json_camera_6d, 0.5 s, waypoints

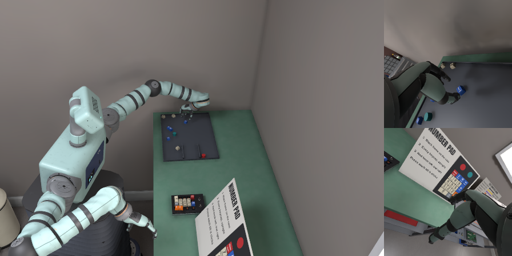R -182 375 1280, -3 77 63, 98 15 -14, 81, tips 13 -10 103, 18 89 104, 3 90 105. L -38 -64 2098, -8 75 65, 90 34 -28, 21, tips 13 -15 104, 13 -62 105, 5 -37 62. Camera 1331, 3 -77 -63
{"right": {"position": [-0.182, 0.375, 1.280], "rotation": [0.207, -0.616, 0.760, 0.978, 0.155, -0.141], "gripper": 0.081, "thumb": [0.013, -0.010, 0.103], "index": [0.018, 0.089, 0.104], "middle": [0.003, 0.090, 0.105]}, "left": {"position": [-0.038, -0.064, 2.098], "rotation": [0.429, -0.563, 0.706, 0.899, 0.337, -0.278], "gripper": 0.021, "thumb": [0.013, -0.015, 0.104], "index": [0.013, -0.062, 0.105], "middle": [0.005, -0.037, 0.062]}}

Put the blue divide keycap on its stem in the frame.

{"right": {"position": [-0.182, 0.375, 1.280], "rotation": [0.207, -0.616, 0.760, 0.978, 0.155, -0.140], "gripper": 0.081, "thumb": [0.013, -0.010, 0.103], "index": [0.018, 0.089, 0.104], "middle": [0.003, 0.090, 0.105]}, "left": {"position": [-0.037, -0.042, 2.117], "rotation": [0.423, -0.564, 0.709, 0.902, 0.333, -0.273], "gripper": 0.013, "thumb": [0.013, -0.021, 0.104], "index": [0.013, -0.055, 0.105], "middle": [0.005, -0.037, 0.062]}}
